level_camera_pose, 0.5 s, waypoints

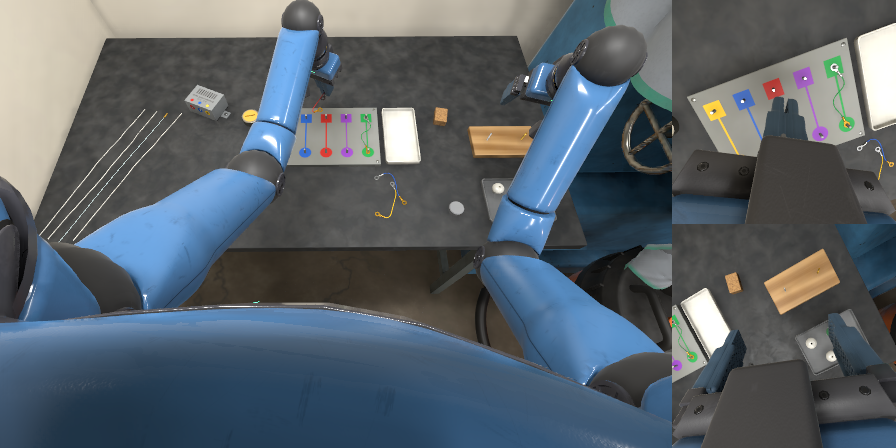R 391 497 480, 16 86 49, 95 0 -31, 94. L -23 626 653, 18 95 25, 87 -3 -49, 3. Camera 762, 0 92 40, 100 0 0
R598624370516586549595500469094 L494657413518595525587497451003

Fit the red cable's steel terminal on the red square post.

L497654421524595521572496431000
